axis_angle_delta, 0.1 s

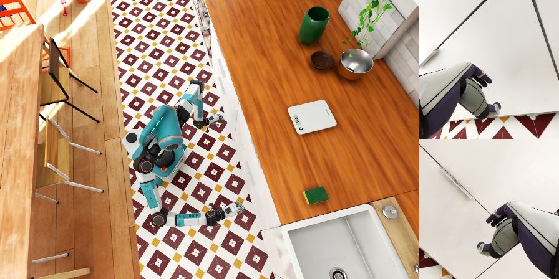R 743 -72 356, 36 42 -83, 45 70 55, 50, tips 15 15 122, 21 80 123, 4 80 123, -13 81 120, -28 82 106. L 272 499 177, 38 37 -85, -32 -80 -50, 50, tips 15 -15 122, 21 -80 123, 4 -80 123, -12 -80 120, -28 -82 106. Camera 762 -306 2014, -24 31 -92, 85 52 -5

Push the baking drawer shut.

right position: -0.1 -0.2 0.1; rotation: 0.36 0.80 0.47 0.1; gripper: 5.0; thumb: 0.0 0.0 0.0; index: 0.0 0.0 0.0; middle: 0.0 0.0 0.0; ring: 0.0 0.0 0.0; little: 0.0 0.0 0.0
left position: 0.0 0.0 0.0; gripper: 5.0; thumb: 0.0 0.0 0.0; index: 0.0 0.0 0.0; ring: 0.0 0.0 0.0; little: 0.0 0.0 0.0
